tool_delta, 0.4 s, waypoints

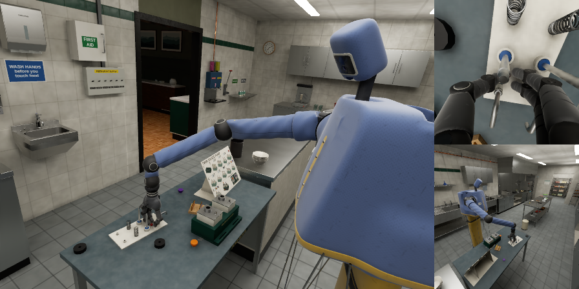R -293 891 1112, 0 100 0, -84 0 54, 18, tips 0 -21 176, 15 20 178, -15 20 178. Base. Camera 921, 3 34 94, 100 -8 0

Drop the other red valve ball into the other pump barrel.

R500500501500500500498t500502500i500498500m500498500 B500500500
